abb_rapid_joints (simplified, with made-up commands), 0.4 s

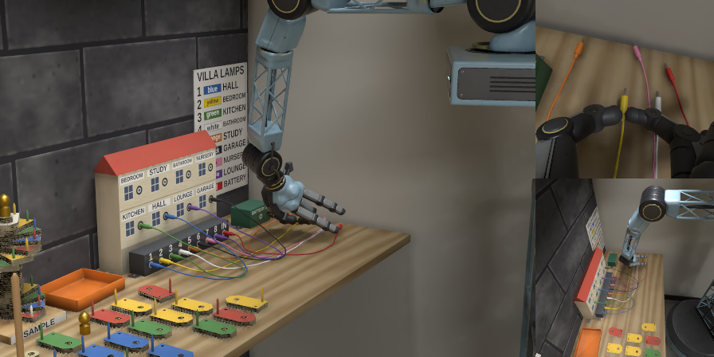R joints 24 84 -10 82 113 -34 54, 550 -498 30, -27 -58 -76, -95 30 11, 3, tips 0 -16 159, 30 127 155, 0 10 161, -30 124 158. Torso joints 826. Base. Camera 234 1792 709, 17 -96 -23, -98 -17 0
MoveAbsJ [23.5,84.2,-9.5,82.0,112.5,-33.6,54.4], v10, fine, tool0;
g_MoveTo 2.6;
Set_thumb [0.0,-15.5,158.6];
Set_index [30.3,126.5,155.1];
Set_middle [0.0,10.4,161.2];
Set_ring [-30.3,123.9,157.8];
Set_torso [825.7];
Set_base [0.0,0.0,0.0];

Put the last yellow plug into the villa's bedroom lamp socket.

MoveAbsJ [10.1,80.9,-18.2,99.5,88.4,-22.4,80.5], v200, fine, tool0;
g_MoveTo 0.0;
Set_thumb [0.0,2.1,146.9];
Set_index [30.3,126.5,155.2];
Set_middle [0.0,-17.3,140.9];
Set_ring [-30.3,126.0,155.7];
